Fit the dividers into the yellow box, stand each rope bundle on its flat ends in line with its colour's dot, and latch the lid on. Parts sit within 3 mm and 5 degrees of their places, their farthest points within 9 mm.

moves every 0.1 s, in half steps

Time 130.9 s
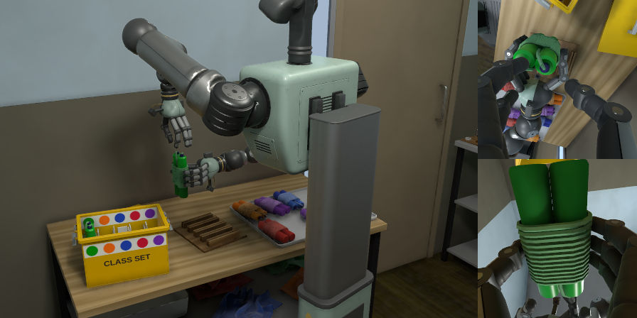C521 R448670669419500441559500419067t500456645i523541646m500541647r477541646e573625707 L441641674503600497429504570070t500518645i523459648m500430646r477445650e433544605

Li500493500m500503501r500507501
Li500493500m500503501r500507501
Li500493500r500507501
Li500494499m500502500r500497499
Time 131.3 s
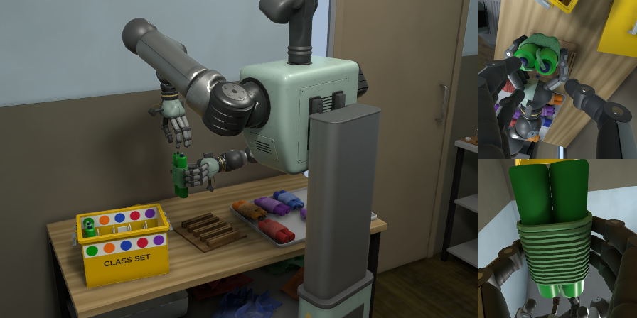C521 R448670669419500441559500419067t500456645i523541646m500541647r477541646e573625707 L441641674503600497429504570067t500518645i523451649m500433647r477452652e433544605

Li500493499r500507500
Li500493499r500507500
Li500493499
Li500493499r500507500
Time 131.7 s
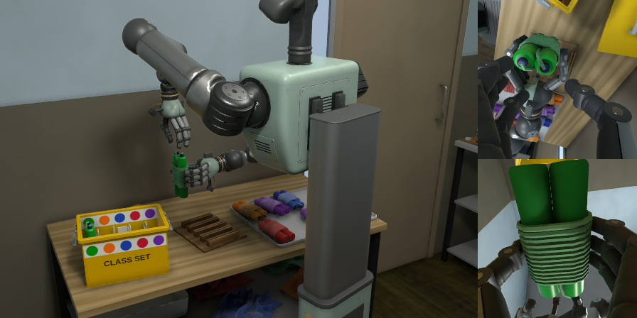C521 R448670669419500441559500419067t500456645i523541646m500541647r477541646e573625707 L441641674503600497429504570066t500518645i523443648m500434647r477458652e433544605

Li500494499
Lr500504500
Li500497500r500503500
Li500498500r500502499
hold
Lr500501499
Lr500502499
